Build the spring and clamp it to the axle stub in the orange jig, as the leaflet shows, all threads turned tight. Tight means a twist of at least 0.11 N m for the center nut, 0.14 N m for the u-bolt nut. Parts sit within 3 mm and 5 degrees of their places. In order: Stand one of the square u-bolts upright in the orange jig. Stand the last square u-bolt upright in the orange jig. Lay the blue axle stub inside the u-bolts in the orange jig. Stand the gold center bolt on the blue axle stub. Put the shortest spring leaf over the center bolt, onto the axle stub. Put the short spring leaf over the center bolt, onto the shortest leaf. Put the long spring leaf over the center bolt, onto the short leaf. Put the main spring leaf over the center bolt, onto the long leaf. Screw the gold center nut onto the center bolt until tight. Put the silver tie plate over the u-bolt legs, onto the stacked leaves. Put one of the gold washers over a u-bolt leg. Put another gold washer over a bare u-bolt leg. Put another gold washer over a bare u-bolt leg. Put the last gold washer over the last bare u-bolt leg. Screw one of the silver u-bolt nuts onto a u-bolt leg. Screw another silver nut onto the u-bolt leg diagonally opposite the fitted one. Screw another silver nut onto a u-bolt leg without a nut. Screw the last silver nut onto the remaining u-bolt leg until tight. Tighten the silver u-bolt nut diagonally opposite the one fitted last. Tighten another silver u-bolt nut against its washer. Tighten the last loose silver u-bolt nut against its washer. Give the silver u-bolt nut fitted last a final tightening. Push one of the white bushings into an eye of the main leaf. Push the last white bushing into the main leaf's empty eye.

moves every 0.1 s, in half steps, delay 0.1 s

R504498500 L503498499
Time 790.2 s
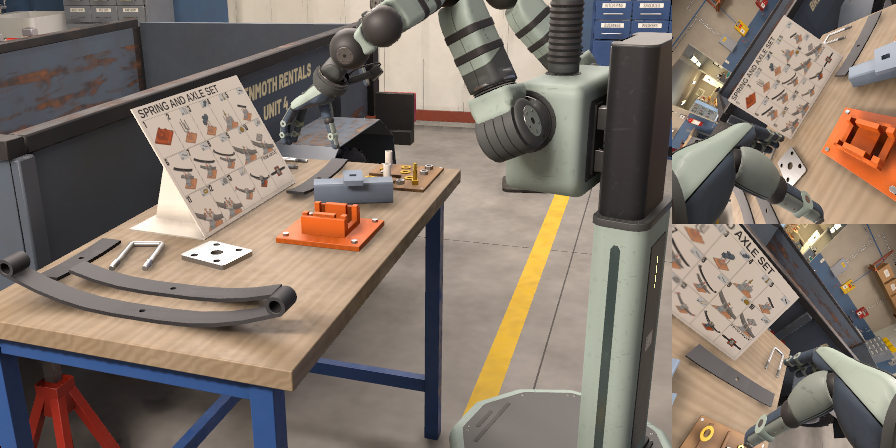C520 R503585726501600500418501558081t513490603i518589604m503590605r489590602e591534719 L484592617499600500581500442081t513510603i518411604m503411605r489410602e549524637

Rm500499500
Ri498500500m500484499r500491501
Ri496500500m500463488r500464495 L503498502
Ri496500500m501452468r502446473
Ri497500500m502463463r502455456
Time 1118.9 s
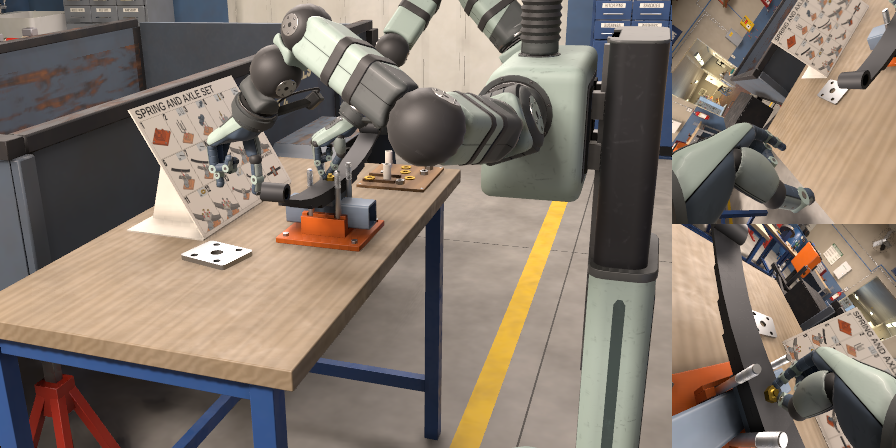C520 R491616642497600500400497491000t503536600i514546605m505537554r492535548e556515671 L458588538499600501581501441039t512496604i512425606m505464562r492467555e524555481

R510492499t507484504i499513501m500500504r500499505
R508492498t509484503i499513501m500500502r500500504
R503494499t507491501i499506500m500500502
R502496501t503498500i499501500
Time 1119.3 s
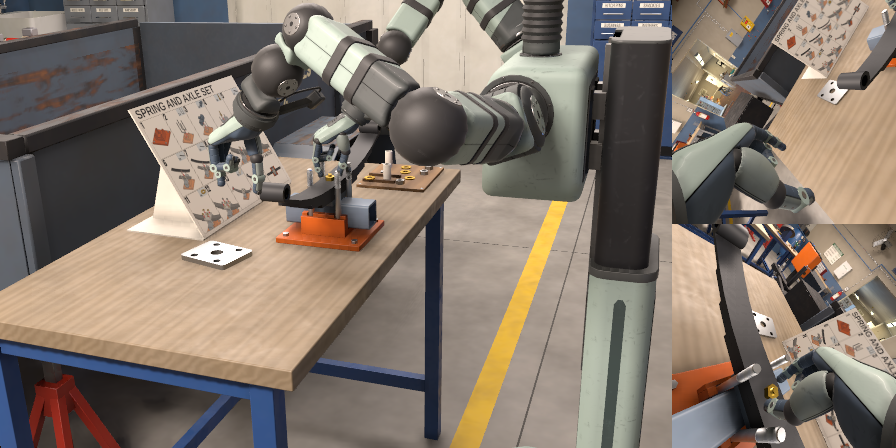C520 R492615642497600500400497491014t510521604i513558606m505537559r492534554e557514671 L459587538498600501581502441039t512496604i512425606m505464562r492467555e524555481

R503498502m500500502
R508500503t499502500
Rm500500501
Rm500500501
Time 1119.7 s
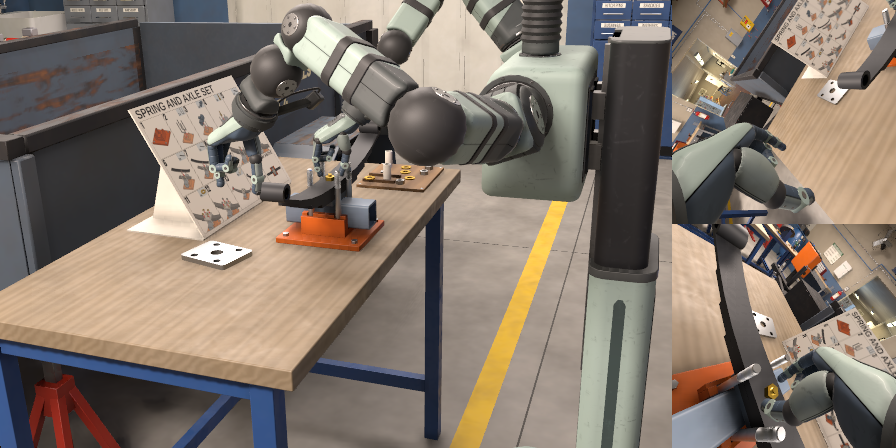C520 R493615642497600500400497491017t513519605i512560606m505537561r492534555e557514671 L459587538499600501581501441039t512496604i512425606m505464562r492467555e524555481

hold
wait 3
R503508499499500497500t500501500i500499500
R502514501499498497500
R500510500500494500500
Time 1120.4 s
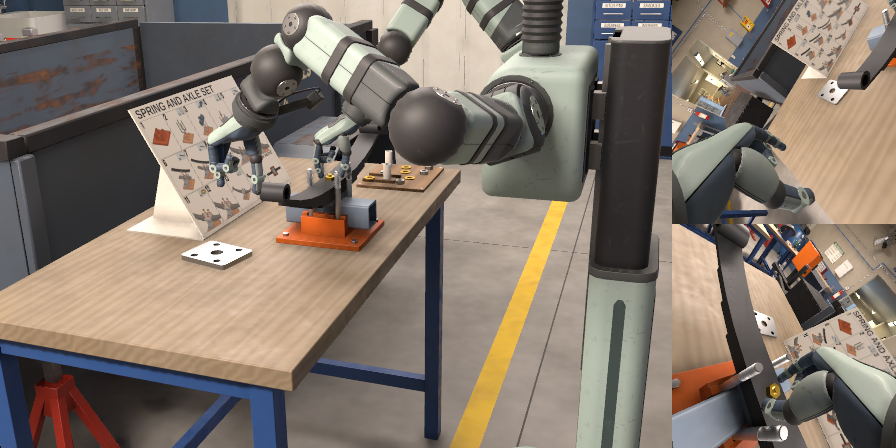C520 R493616642498600499400498491016t513520605i512559606m505537562r492534555e557514671 L459587538499600501581502441039t512496604i512425606m505464562r492467555e524555481

R501500503499484502500
R503494502500450500500e514514545
R502492504500414500500
R501492503499396502500
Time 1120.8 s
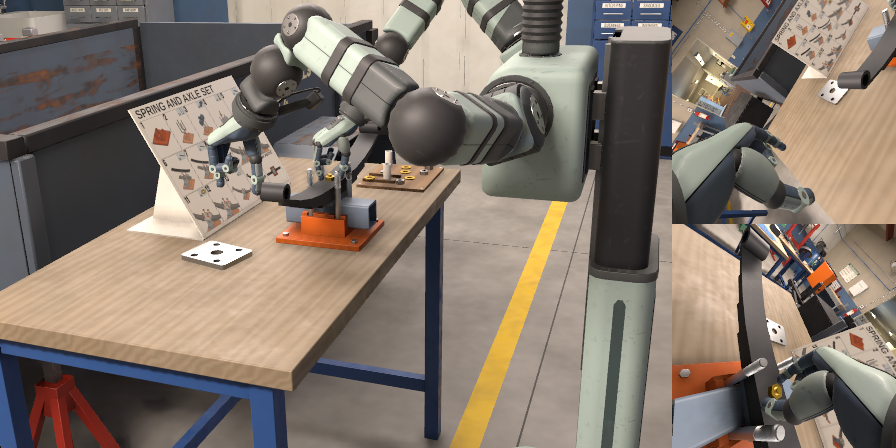C520 R493616641499600499406499466015t513520605i512559606m505537562r492534555e557516676 L458587538499600501581502441039t512496604i512425606m505464562r492467555e524555481

R501496503497390501500
R501498503499390502500
R502498501499392502500
R503500499500392500500
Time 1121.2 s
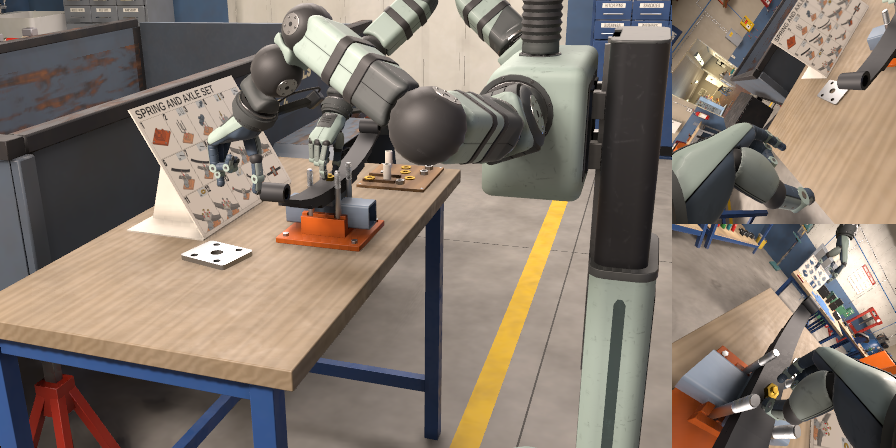C520 R492615642500600497449497414015t513520605i512559606m505537562r492534555e555524684 L459587538499600501581501441039t512496604i512425606m505464562r492467555e524555481

R504502500500392500500
R504504500498392499500
R503506502498398499500
R503506502500430500500
